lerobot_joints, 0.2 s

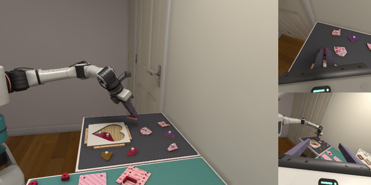R joints 43 31 17 120 -73 87 -27, 403 -157 319, 30 95 -7, 92 -27 27, 128. L joints 102 59 -96 89 -120 100 96, 543 510 78, 19 56 -81, 95 -32 1, 10. Torso joints 205. Base. Camera 974 -218 435, -46 84 -28, 87 49 3
{"right_j1.pos": 43.1, "right_j2.pos": 31.0, "right_j3.pos": 16.7, "right_j4.pos": 120.4, "right_j5.pos": -73.3, "right_j6.pos": 87.5, "right_j7.pos": -27.1, "right_grip.pos": 100, "left_j1.pos": 101.6, "left_j2.pos": 59.0, "left_j3.pos": -95.6, "left_j4.pos": 88.6, "left_j5.pos": -120.2, "left_j6.pos": 99.8, "left_j7.pos": 96.3, "left_grip.pos": 8, "t1.pos": 205.1, "forward.pos": 0.0, "left.pos": 0.0, "turn_left.pos": 0.0}

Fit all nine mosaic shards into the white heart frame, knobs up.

{"right_j1.pos": 43.1, "right_j2.pos": 31.0, "right_j3.pos": 16.7, "right_j4.pos": 120.5, "right_j5.pos": -73.3, "right_j6.pos": 87.5, "right_j7.pos": -27.1, "right_grip.pos": 100, "left_j1.pos": 102.0, "left_j2.pos": 62.5, "left_j3.pos": -94.9, "left_j4.pos": 94.0, "left_j5.pos": -120.2, "left_j6.pos": 96.1, "left_j7.pos": 89.6, "left_grip.pos": 0, "t1.pos": 205.1, "forward.pos": 0.0, "left.pos": 0.0, "turn_left.pos": 0.0}
